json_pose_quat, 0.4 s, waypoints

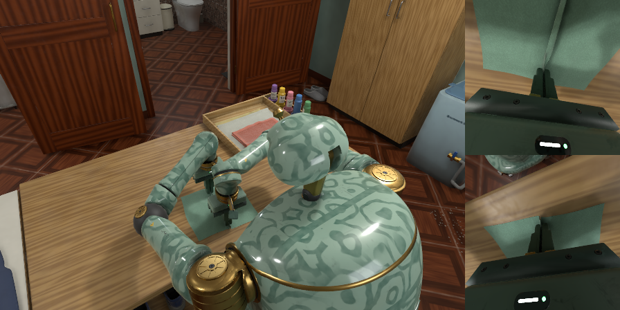R 398 52 15, 0 -1 -100, 11 99 -1, 2. L 551 34 15, -2 0 -100, 10 99 0, 2. Base. Camera -111 364 795, 64 -42 -64, -54 -84 0
{"right": {"position": [0.398, 0.052, 0.015], "rotation": [0.002, -0.055, -0.998, 0.004], "gripper": 0.002}, "left": {"position": [0.551, 0.034, 0.015], "rotation": [0.008, -0.051, -0.999, -0.002], "gripper": 0.002}, "base": [0.000, 0.000, 0.000]}

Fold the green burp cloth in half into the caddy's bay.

{"right": {"position": [0.397, 0.053, 0.053], "rotation": [0.003, -0.055, -0.998, 0.004], "gripper": 0.000}, "left": {"position": [0.552, 0.035, 0.053], "gripper": 0.000}}
